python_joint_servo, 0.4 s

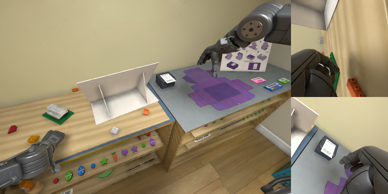R joints -11 123 19 108 104 -53 32, 503 -349 335, 0 0 -100, 100 0 0, 81, tips 13 -10 103, 18 89 104, 3 90 105, -11 90 102, -24 88 86. L joints 70 76 -105 128 2 -64 42, 466 350 51, 33 63 -71, -89 46 0, 47, tips 13 1 105, 13 -79 106, 5 -37 62, -8 -33 56, -18 -33 50. Torso joints 672. Base. Head -12 43. Camera 134 -17 568, 72 -15 -68, -20 -98 0
right.servo_j([-0.183, 2.143, 0.327, 1.882, 1.807, -0.920, 0.561])
right.gripper.move(0.081)
right.move_thumb(0.013, -0.010, 0.103)
right.move_index(0.018, 0.089, 0.104)
right.move_middle(0.003, 0.090, 0.105)
right.move_ring(-0.011, 0.090, 0.102)
right.move_little(-0.024, 0.088, 0.086)
left.servo_j([1.227, 1.329, -1.832, 2.232, 0.033, -1.117, 0.741])
left.gripper.move(0.047)
left.move_thumb(0.013, 0.001, 0.105)
left.move_index(0.013, -0.079, 0.106)
left.move_middle(0.005, -0.037, 0.062)
left.move_ring(-0.008, -0.033, 0.056)
left.move_little(-0.018, -0.033, 0.050)
torso.move(0.672)
base.move(0.000, 0.000, 0.000)
head.move(-0.204, 0.743)

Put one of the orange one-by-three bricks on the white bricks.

left.servo_j([1.190, 1.323, -1.841, 2.128, -0.017, -1.014, 0.772])
left.gripper.move(0.045)
left.move_thumb(0.013, 0.000, 0.104)
left.move_index(0.013, -0.077, 0.105)
left.move_middle(0.005, -0.037, 0.063)
left.move_ring(-0.008, -0.034, 0.055)
left.move_little(-0.018, -0.032, 0.050)
